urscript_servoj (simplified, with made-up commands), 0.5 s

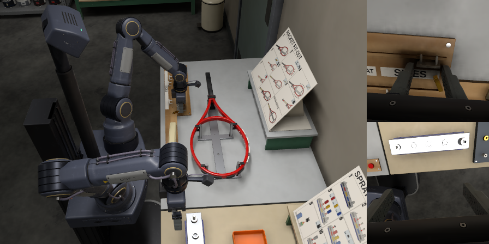R joints -46 -14 -43 87 -30 103 -3, 307 -386 345, 0 0 -100, 0 -100 0, 110. L joints 51 22 26 117 -43 42 4, 347 383 19, 0 0 -100, -2 -100 0, 44. Torso joints 521. Base. Camera 322 -901 1231, 2 70 -72, 100 -5 -3
right: servoj([-0.7982, -0.2477, -0.7525, 1.5267, -0.5310, 1.7911, -0.0564])
right: rq_move(0)
left: servoj([0.8906, 0.3834, 0.4539, 2.0420, -0.7535, 0.7334, 0.0693])
left: rq_move(153)
set_torso([0.521])
set_base([0.000, 0.000, 0.0000])

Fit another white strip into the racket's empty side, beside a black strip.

left: servoj([0.8873, 0.3871, 0.4525, 2.0387, -0.7550, 0.7348, 0.0718])
left: rq_move(246)
set_base([0.000, 0.000, 0.0001])
